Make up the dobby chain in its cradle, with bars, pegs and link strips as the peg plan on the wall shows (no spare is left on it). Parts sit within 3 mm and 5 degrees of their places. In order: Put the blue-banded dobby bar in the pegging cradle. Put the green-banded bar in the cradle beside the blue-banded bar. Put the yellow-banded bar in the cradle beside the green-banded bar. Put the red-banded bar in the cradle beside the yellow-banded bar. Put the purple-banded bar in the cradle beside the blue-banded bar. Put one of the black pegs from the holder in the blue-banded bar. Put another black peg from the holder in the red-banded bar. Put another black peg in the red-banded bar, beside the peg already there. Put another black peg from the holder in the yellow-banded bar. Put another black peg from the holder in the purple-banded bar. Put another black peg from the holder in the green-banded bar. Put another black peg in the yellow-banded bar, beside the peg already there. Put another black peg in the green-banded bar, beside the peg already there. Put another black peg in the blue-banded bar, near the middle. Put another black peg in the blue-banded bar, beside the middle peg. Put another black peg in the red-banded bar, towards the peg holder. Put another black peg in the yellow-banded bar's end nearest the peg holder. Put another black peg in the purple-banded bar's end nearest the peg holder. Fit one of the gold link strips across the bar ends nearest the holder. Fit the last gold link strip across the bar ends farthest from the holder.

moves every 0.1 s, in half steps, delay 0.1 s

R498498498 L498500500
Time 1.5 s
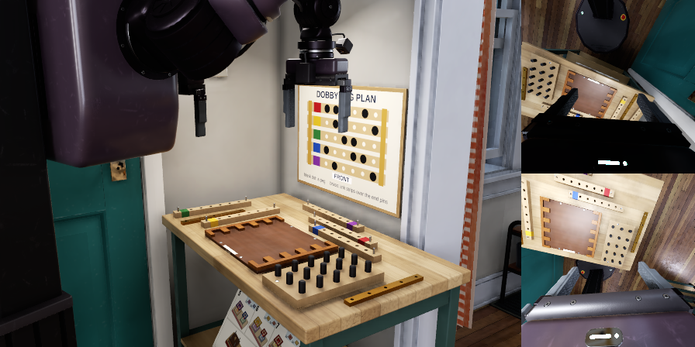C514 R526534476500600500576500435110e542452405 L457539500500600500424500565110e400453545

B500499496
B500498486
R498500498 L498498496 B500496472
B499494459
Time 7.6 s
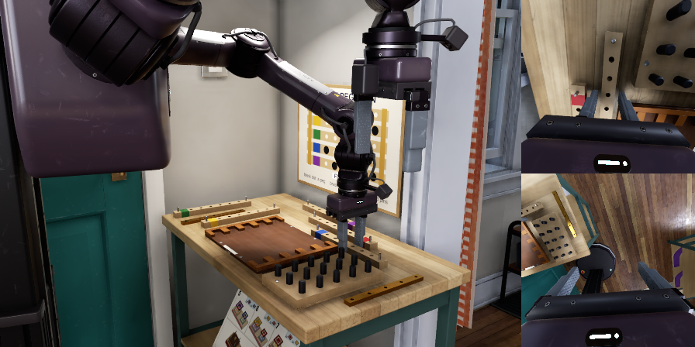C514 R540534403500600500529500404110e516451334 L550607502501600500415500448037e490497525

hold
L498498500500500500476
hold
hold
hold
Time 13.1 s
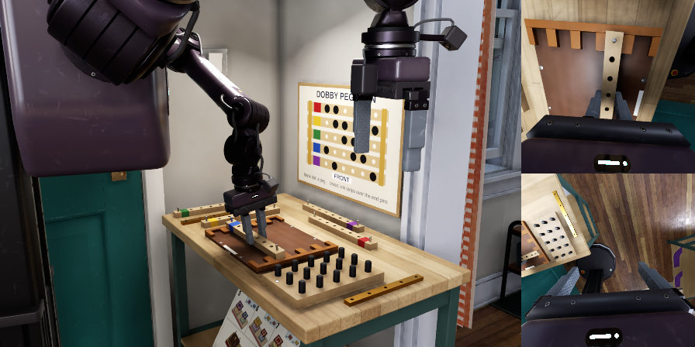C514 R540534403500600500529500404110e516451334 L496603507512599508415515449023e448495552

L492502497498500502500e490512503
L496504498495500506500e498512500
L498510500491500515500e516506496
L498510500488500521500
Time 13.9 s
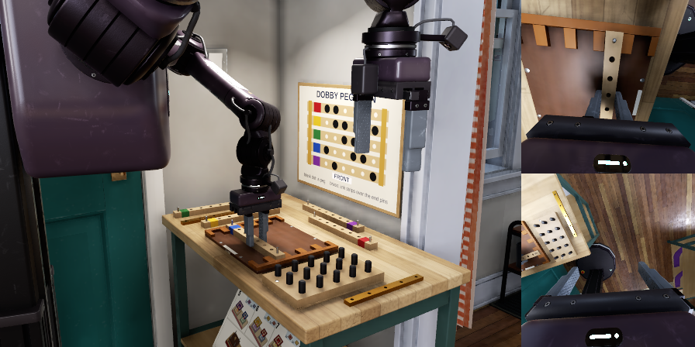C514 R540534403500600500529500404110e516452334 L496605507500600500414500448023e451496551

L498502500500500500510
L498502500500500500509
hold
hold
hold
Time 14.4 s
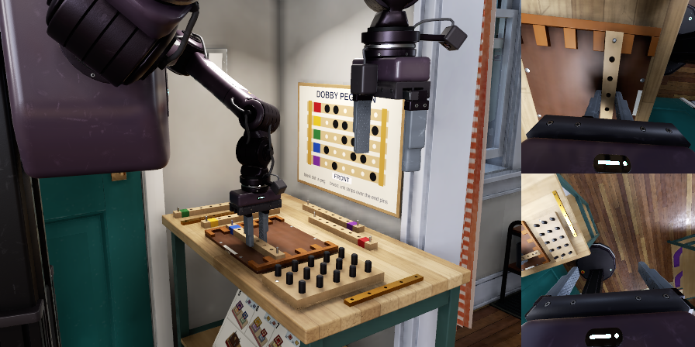C514 R540534403500600500529500404110e516452334 L496606507500600500414500448032e451496551

hold
L498494500
L498476500
L498458502500498500505
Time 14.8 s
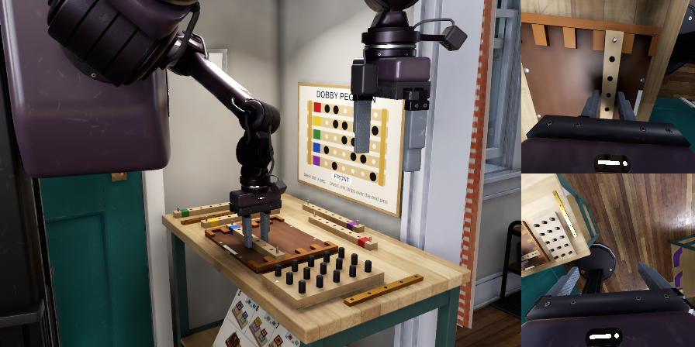C514 R540534403500600500529500404110e516452334 L496605507500600500414500448032e450496551

L493452511500492500500
L485456527500482500500
L475474548500470500500
L470492567500462500500
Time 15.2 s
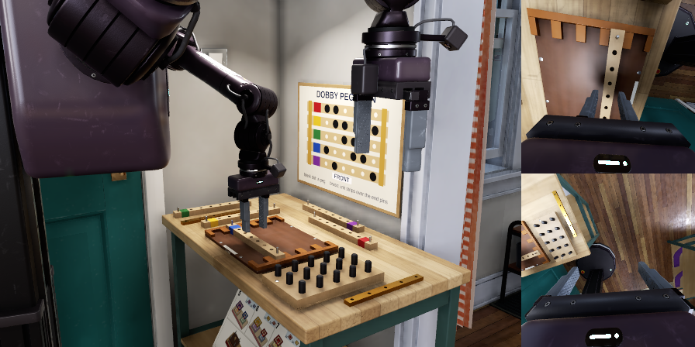C514 R540534403500600500529500404110e516452334 L494595512501600500420500440037e439493553

L464498583500452500500
L459498591500446500500
L457500590500446500500
L457500590502446500500
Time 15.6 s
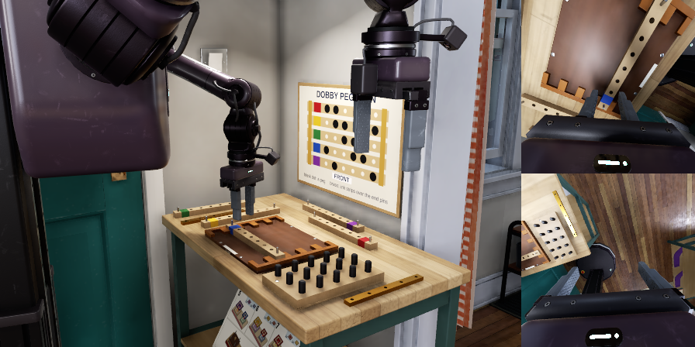C514 R540534403500600500529500404110e516452334 L486595531501600499448500415037e420493553

L459498593502444500500
L459498593500444500500
L457500590500446500500
L457498590500446500500
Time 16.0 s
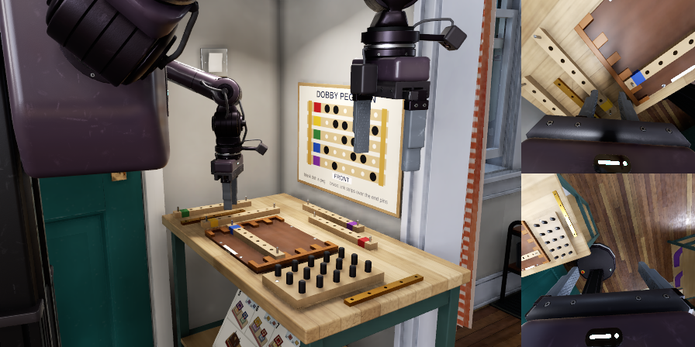C514 R540534403500600500529500404110e516452334 L477595552501600500489500401037e408493550

L459498591500446502500
L460498587502446502500e489504493
L465500575502452500500e494508495
L472504562502462500500
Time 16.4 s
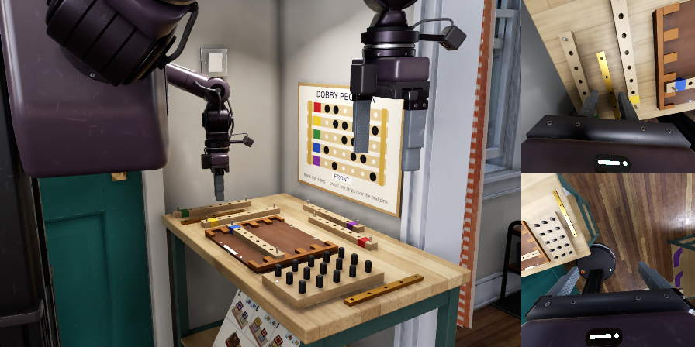C514 R540534404500600500529500404110e516452334 L467595572500600500530500405037e404494549

L480508542502476500500
L488510523500486500500
L495506510
L498500500502498500500
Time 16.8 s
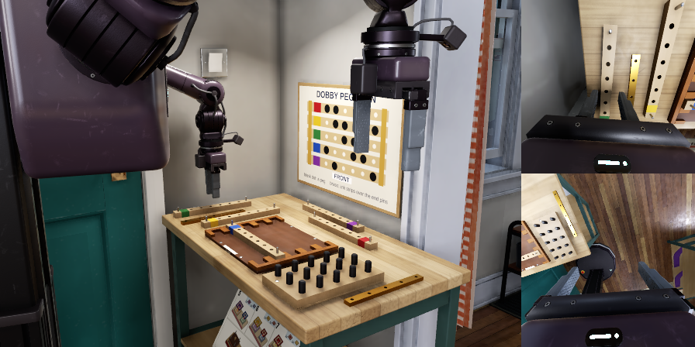C514 R540534404500600500529500404110e516452334 L464597580500600499546499411037e405494549

hold
hold
L498498498
hold
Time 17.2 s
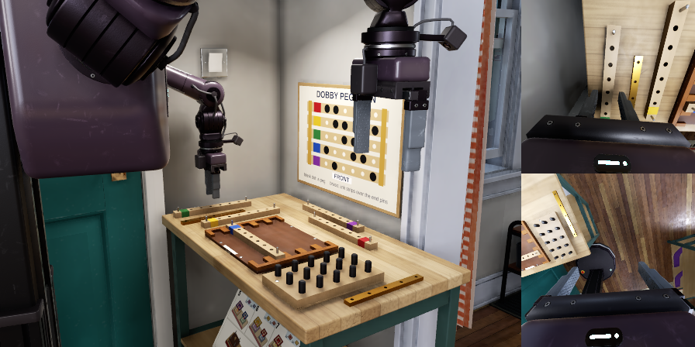C514 R540534403500600500529500404110e516452334 L464597580500600500546500411037e405494549

L498512498
L500536498
L500546498
L500538498
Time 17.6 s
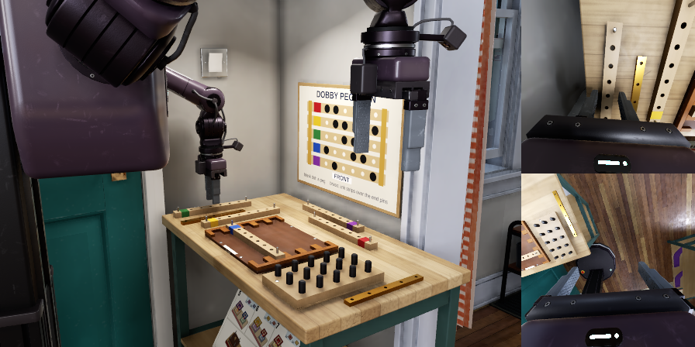C514 R540534403500600500529500404110e516452334 L464604580500600500546500411037e409494551

L498522500
L498508498
hold
hold
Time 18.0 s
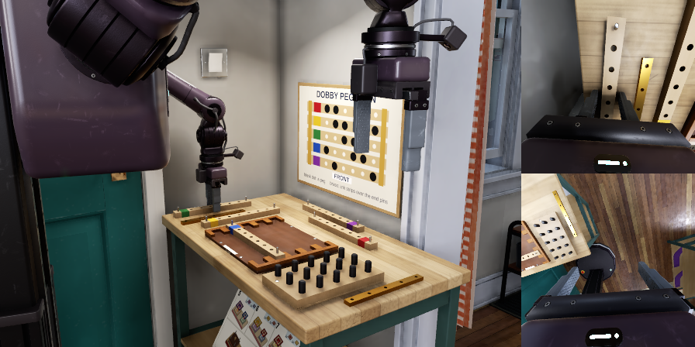C514 R540534403500600500529500404110e516452334 L464608581500600500546500411037e411494551

L498496498500500500476
hold
hold
hold
hold
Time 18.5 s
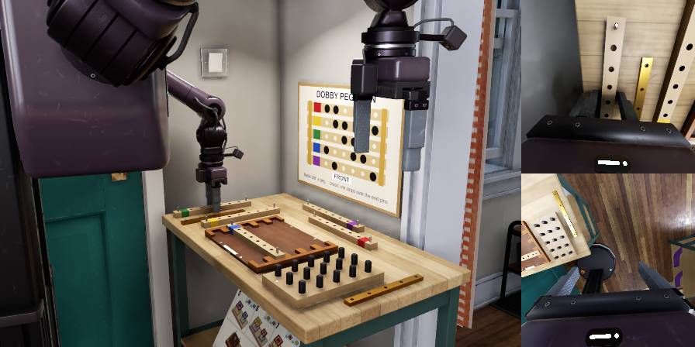C514 R540534404500600500529500404110e516452334 L464607581500600500546500411028e411494551

hold
hold
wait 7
L498476496
L498454496500502498500
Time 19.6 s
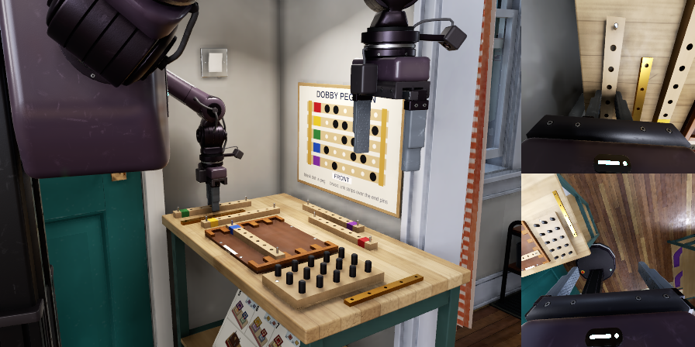C514 R540534404500600500529500404110e516452334 L464607580500600500546500411023e409494551

L503438488500506500500
L510434477502512502500
L520452460502524502500
L531476445502538502500
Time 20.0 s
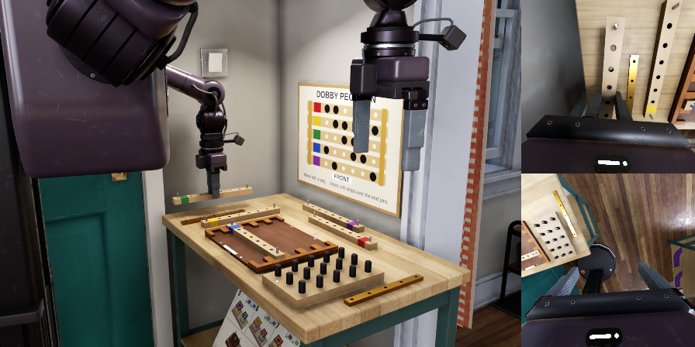C514 R540534403500600500529500404110e516452334 L466594577500600501539501408023e404494549

L543490430504548502500
L548496416506554501500
L551498410506558501500
L551498410504560500500
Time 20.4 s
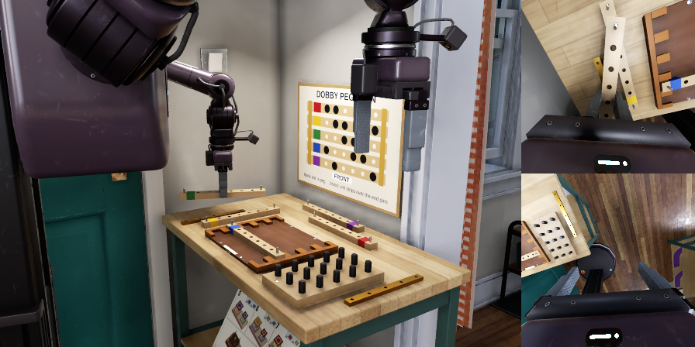C514 R540534404500600500529500404110e516452334 L476592561500600505502505400023e410493551

L551498410504560498500
L551498410504558498500e559498514
L550498412504558498500e571494513
L552498413504558496500e576492507
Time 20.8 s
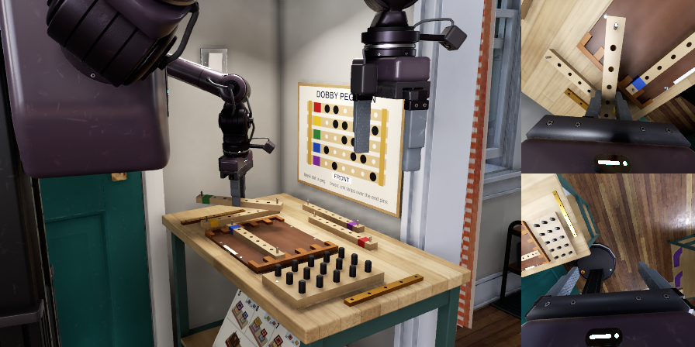C514 R540534403500600500529500404110e516451334 L488592541503600508457508410023e422493553

L552496413504558496500
L548496416504554496500
L539498427502546496500
L531502445502536496500
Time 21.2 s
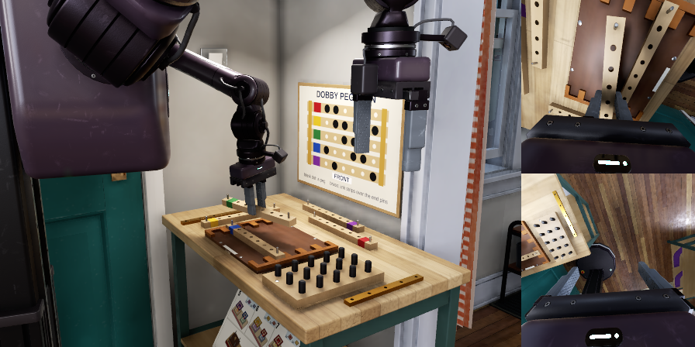C514 R540534403500600500529500404110e516452334 L499592523509599509424513437023e438492554

L519514466502522498500
L508528483500510500500
L501536492
L498532498500500498500
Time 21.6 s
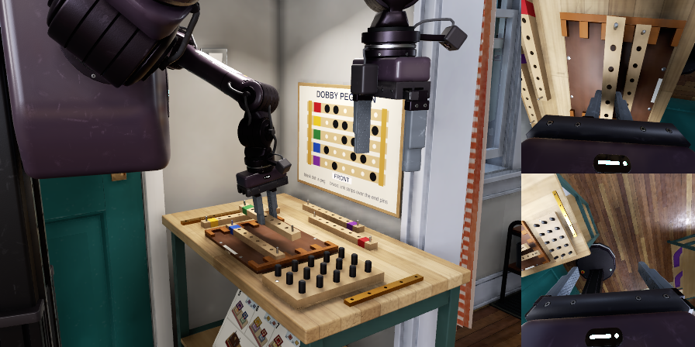C514 R540534403500600500529500404110e516452334 L503597516511599508415514449023e445494553

L498518500
hold
hold
hold
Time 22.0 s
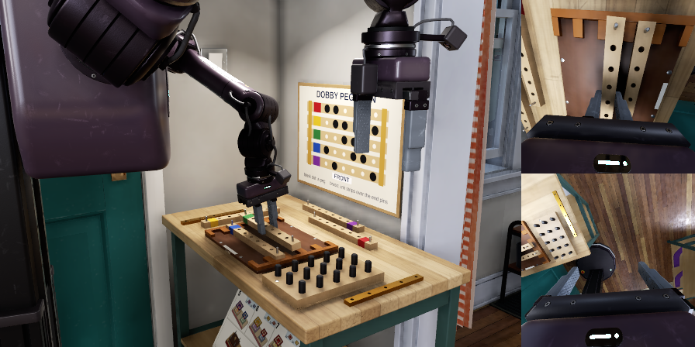C514 R540534403500600500529500404110e516452334 L503601517512599509415514449023e445495552

L498506498
L498512500
L498508500
L500504498
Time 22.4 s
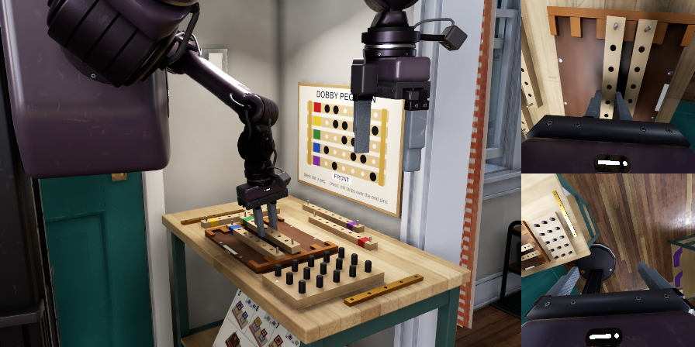C514 R540534403500600500529500404110e516452334 L503603517511599509415514449023e446496552

L500502496
L501500494
hold
L498500498498500500500
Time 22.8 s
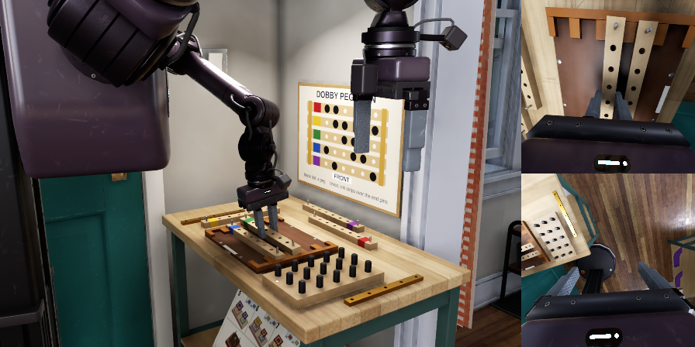C514 R540534403500600500529500404110e516452334 L503603516511599509415514449023e447496552

L496500498
L492500497
L494502497498502500500
L494506497496500504500
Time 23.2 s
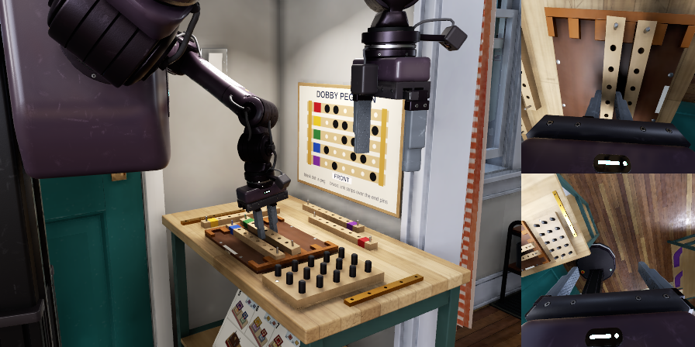C514 R540534403500600500529500404110e516452334 L503604516512599507415514449023e446496552

L496510500493500515500
L498512500488500523500
L498506498491500515500
hold
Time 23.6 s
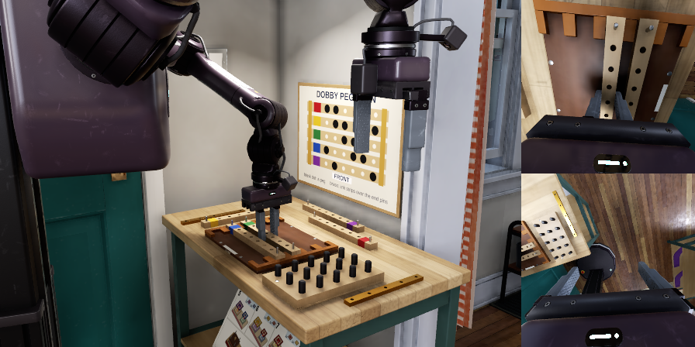C514 R540534403500600500529500404110e516452334 L503605516500600500414500448023e450496551

L498500498500500500500
hold
L498500498500500500510
L498500498500500500509
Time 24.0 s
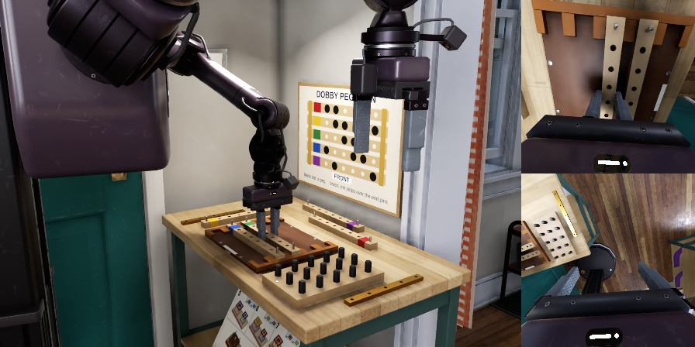C514 R540534403500600500529500404110e516452334 L503605516500600500414500448023e451497551

hold
hold
L500496500
L498476500
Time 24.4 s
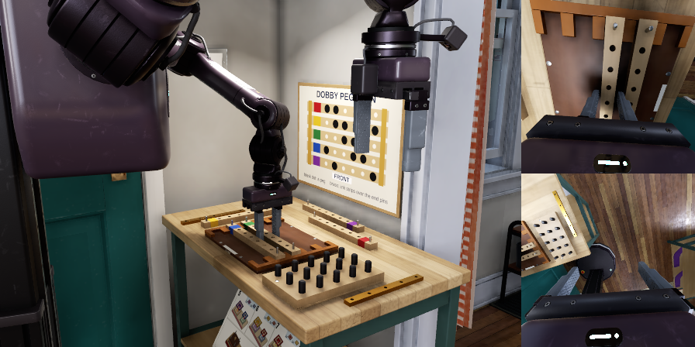C514 R540534403500600500529500404110e516452334 L503606516500600500414500448032e451497551

L498456502500498500505
L493450511500486500500
L488456525500474500500
L482472543500456500500e463486509
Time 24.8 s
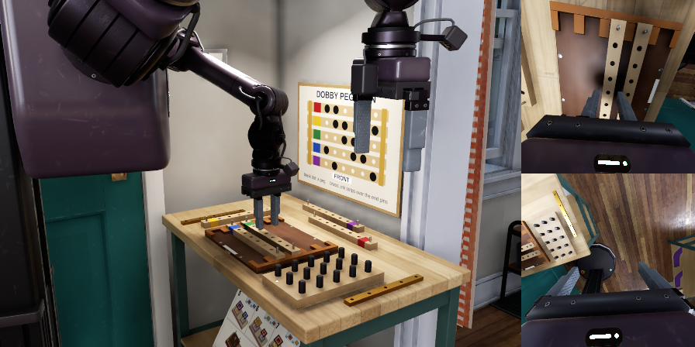C514 R540534403500600500529500404110e516452334 L502596519500600500420500440036e445493553

L476490558500440500500
L472498568500430500500
L469500575500424500500
L469500577500422500500
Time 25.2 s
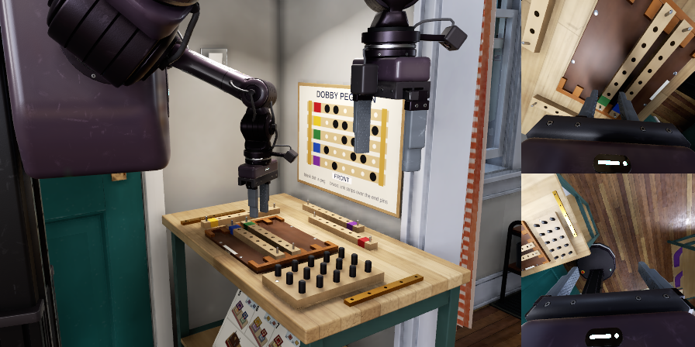C514 R540534403500600500529500404110e516452334 L496595534500600500461500408037e432493554

L467500577500422500500
L467498575500422500500
L471498574502424500500
L474500566502434500500
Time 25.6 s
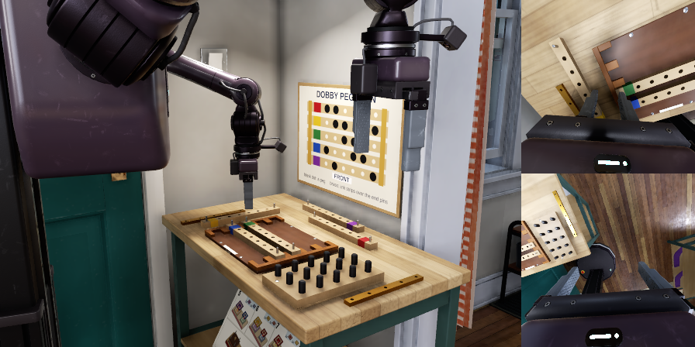C514 R540534403500600500529500404110e516452334 L489595551500600500521500402037e422494553

L477502552500446500500
L485508535500462500500
L490512519502478500500
L495508508502490500500
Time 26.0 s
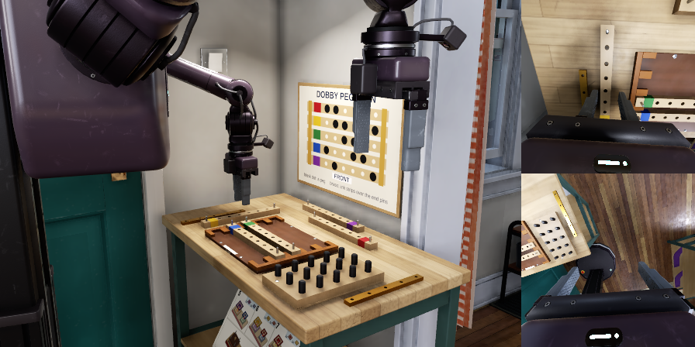C514 R540534404500600500529500404110e516452334 L485597560500600500550500413037e420494553

hold
L498498498
hold
L498502498
L498524498
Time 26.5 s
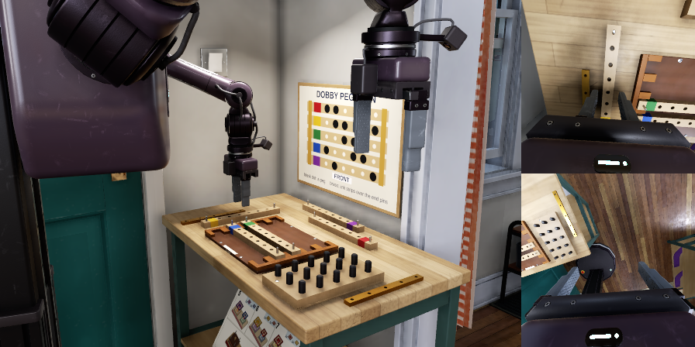C514 R540534403500600500529500404110e516452334 L485597561500600500551500414037e420494553

L500544498
L500544498
L500530498
L498514498
